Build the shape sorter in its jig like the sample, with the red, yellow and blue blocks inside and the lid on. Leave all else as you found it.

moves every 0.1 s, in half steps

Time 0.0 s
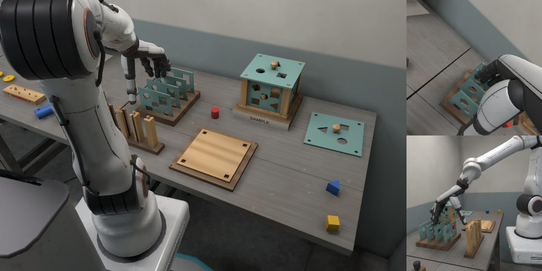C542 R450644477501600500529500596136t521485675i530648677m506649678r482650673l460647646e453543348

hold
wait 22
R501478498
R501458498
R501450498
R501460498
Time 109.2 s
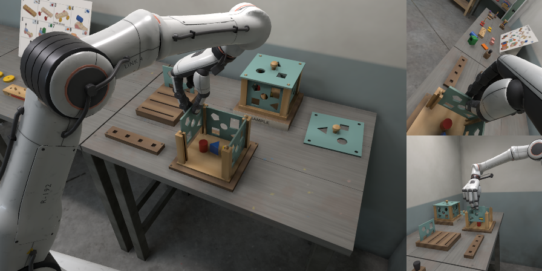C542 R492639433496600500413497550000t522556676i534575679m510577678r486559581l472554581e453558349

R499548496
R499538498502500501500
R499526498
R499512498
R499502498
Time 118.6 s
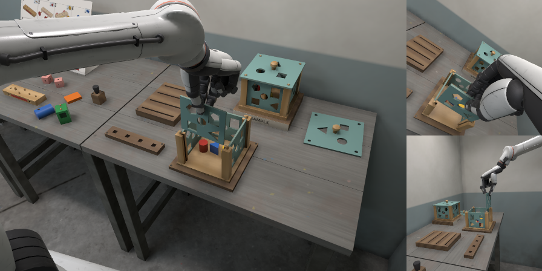C542 R500617408498600505549497587000t522557676i532577678m510577678r486557588l472551584e411542308

R498500499
hold
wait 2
R501500498500498500500
R501502498500496500500
R501502498500494500500
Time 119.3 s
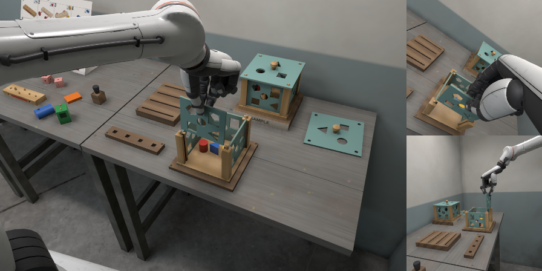C542 R500617408498600504547497588000t522557676i532577678m510577678r486557588l472551584e411542308

R499502498500492500500
R501504498
R501508498
R501510498
R501510498
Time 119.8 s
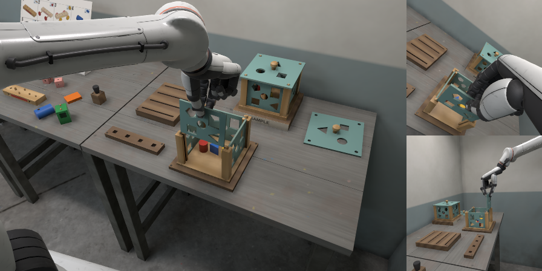C542 R500619408497600504544497590000t522557676i532577678m510577678r486557588l472551584e412542309

R501508498
R502506499
R503504497
R502506499
R500508500501500498500
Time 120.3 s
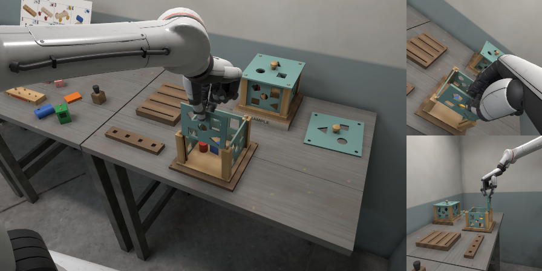C542 R501621407497600504544497590000t522557676i532577678m510577678r486557588l472551584e412542309

R496508501499500496500
R494506500
R496502501
hold
hold
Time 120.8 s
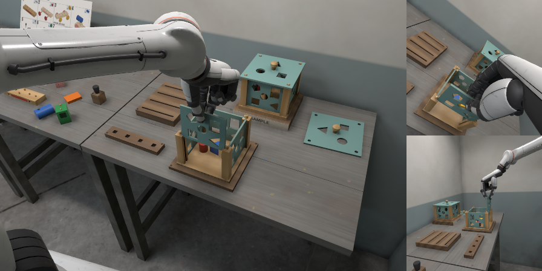C542 R500623408499600504544497590000t522557676i532577678m510577678r486557588l472551584e412542308

R500514500499498498500
R498532499497498497500
R496546501497500497500
R498552501499500496500
R498554499
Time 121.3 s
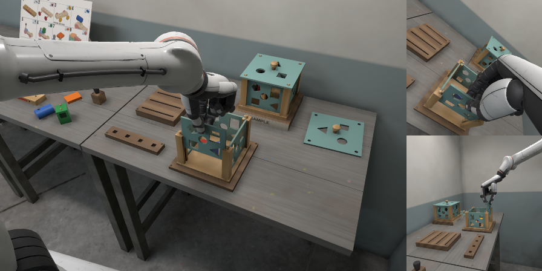C542 R500633408502600502543497590000t522557676i532577678m510577678r486557588l472551584e413542309

R498556499
R498554499
R498550499
R498540499
R498528499
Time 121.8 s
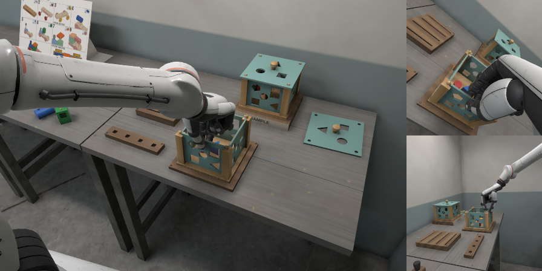C542 R499646408502600502543498590000t522557676i532577678m510577678r486557588l472551584e417542312

R500512500
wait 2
Rt503528488i498487495m498487493l500499501
R499502498t501510497i499496499m499495498
Rt500499500i500501500m500501500r500500499l500501500
Rt500499500i500501500r500499500l501501499
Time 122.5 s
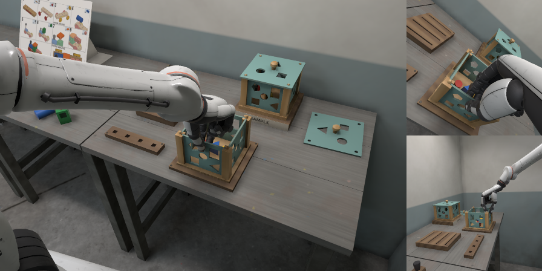C542 R499648408502600502543497590001t522556677i533579678m510578678r486557588l471550585e417542313

R500502500t500499500i500502500m500502500r500500501
R500496500t500499500i500502500m500502500r500500501l501500500
R500472500t500494500i500506500m500506500l501501500
R500448500t500488500i500511500m500510500r500500503l500502500
R501440498i501508500m499509500
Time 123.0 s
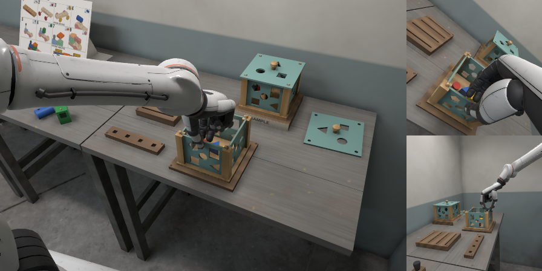C542 R499644408502600502543497590011t522551677i533584678m510583678r486557589l471551584e415542311

R501446498r500500503l500502500
R500468500r500500503l500502500
R500490500
Rl500502500
hold
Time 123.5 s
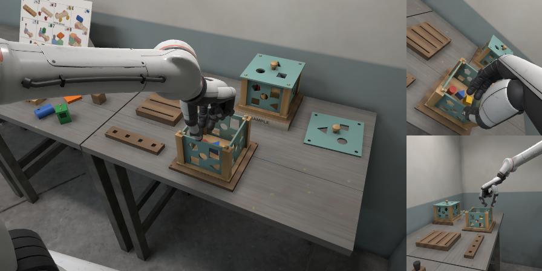C542 R499635408502600502543497590026t522543677i534590678m509590678r486557594l470554584e413542309

B501499500
B506493500
B515481500
B525470499
R506502502 B531463499
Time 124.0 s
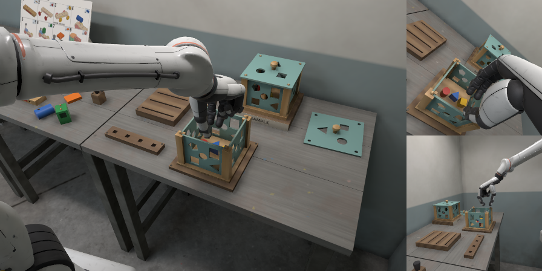C542 R508635411503600502543497590026t522542677i534590678m509590678r486557594l470555584e422542313

B530464499
B525470500
B515482500
hold
hold
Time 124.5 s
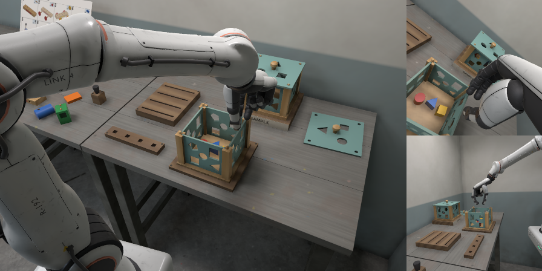C542 R525636418502600502543498590027t522542677i534590678m509590678r486557594l470555584e438542320

hold
hold
hold
hold
hold
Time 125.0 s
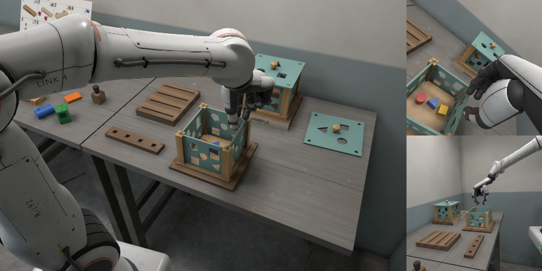C542 R523635418502600502543497590027t522542677i534590678m509590678r486557594l470555584e437542319

R528500510t499496500i500504500m500504500
R559500521500498500500t499491500i500510500m500510500
R589504529499496502500t500490500i500510500m500510500
R604508536500496500500
R610514537500496500500
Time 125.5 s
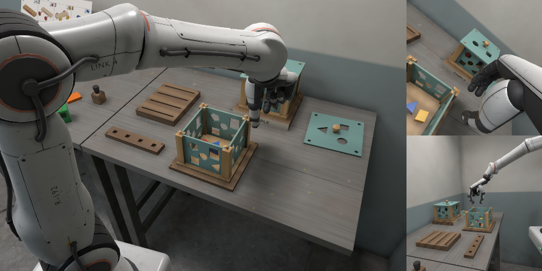C542 R541636424501600501541498591047t521532677i534600678m509601678r486557594l470555584e452543331

R612518538500494500500
R610522537501494498500
R610526537501494498500
R608532537502494499500
R606536536502496499500
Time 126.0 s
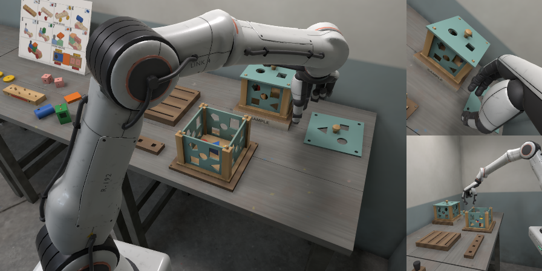C542 R568643433500600499536501593048t521532677i534601678m509601678r486557594l470555584e480554348

R604538536502496499500
R602540535501494496500
R595542533501496496500
R585540530503498497500
R572536524503498497500
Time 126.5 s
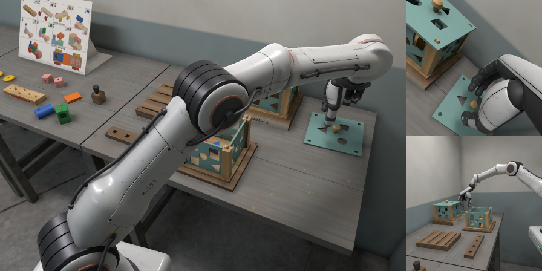C542 R598656443499600499531501595048t521532677i534601678m509601678r486557594l470555584e504578360

R559530521
R537518515
R515506506
R502496501
hold
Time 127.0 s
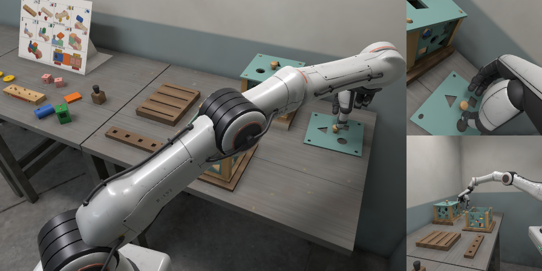C542 R607661446500600500531500595048t521532677i534601678m509601678r486557594l470555584e512592363

Rt500503500i500499500m500499500
R496510499t500509500i500494500m500493500
R497532495t500514500i500488500m500488500
R497548495t500513500i500488500m500487500
R499550496t500510500i500488500m500488500
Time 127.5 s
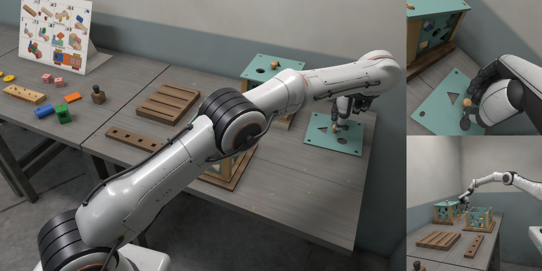C542 R607667446500600500531500595024t522545677i534590678m509590678r486557594l470555584e512592363

R497534497t500505498i499497499m500497498r500500499
R497514497t501516494i498492497m499493496r500501496l500501497
Rt503529489i497486495m499488494r500500496l501500496
R498498499t503525491m499489496r500500496l501501496
Rt503523492i498487496r500500496l501501496
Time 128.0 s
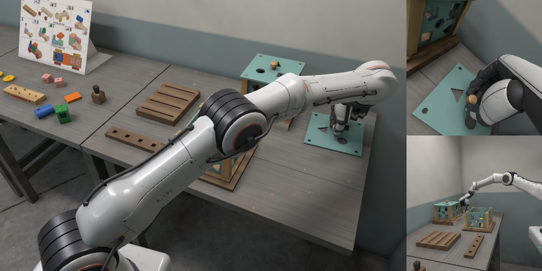C542 R607672445500600500531500595013t521550676i533586678m509584676r486557589l470556580e512593363

Rm500491496r499500496
R495478496500502500500r499501496l500501497
R488450492500506500500r500501496l500501497
R475430485500514500500t503525491i498486495m499490496r500501496l500501497
R458434474500520500500t503528489i498484494m499489495r500501496l500501497
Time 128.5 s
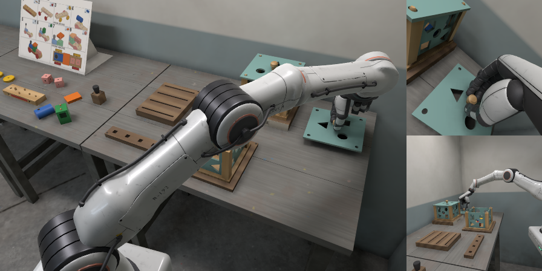C542 R605664444500600500536500593013t521550676i534586678m509584677r486558583l470558575e508585361

R447442466500524500500t504532487i497483493m499487494
R440444462500528500500t504533486i496481493m500486494r499502498l500501498
R435444457498534499500m500487494
R432444454498538501500r499502499
R429446457498540501500
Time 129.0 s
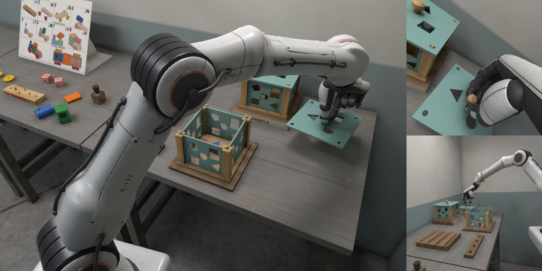C542 R589649433500600501562499579012t521552675i534587678m508583676r485560580l469559572e486559351

R429448457496542501500
R428454461496544501500
R428460469498544501500
R426466475498542501500
R423470478496542501500
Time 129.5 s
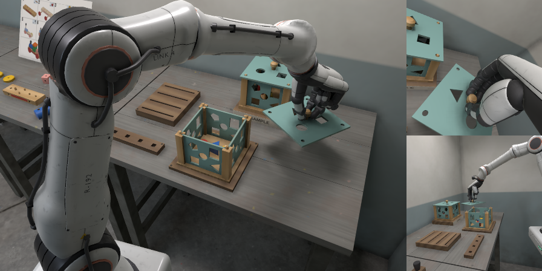C542 R569638424500600502588499548012t521552675i534587678m508583676r485561580l469559572e464546341

R418474483496542501500
R412478488496544501500
R399482490496550501500
R385486495498556501500t504531487i496479492
R380492499498554501500
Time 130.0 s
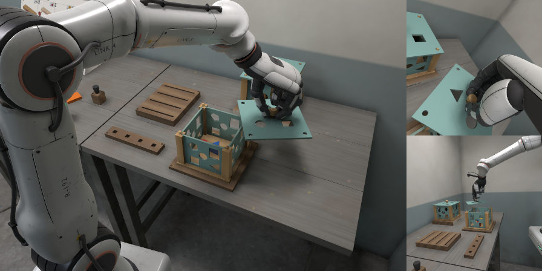C542 R543633421501600502600499504012t521552675i534587678m508583676r485561580l469559572e449543333

R376498505495552503500
R376504511496546505500
R382508514496538505500
R403510514497526503500
R430508512497514503500
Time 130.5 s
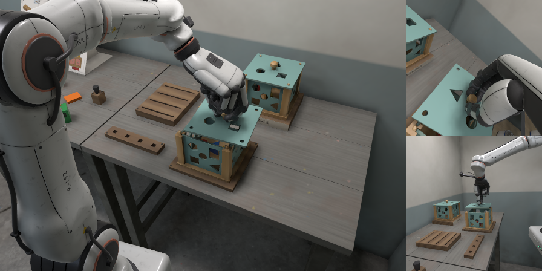C542 R513634423502600501595498467012t521552675i534587678m508583676r485561580l469559572e445543335

R463504506
R487498503499502504500
hold
R502498499499500504500
hold
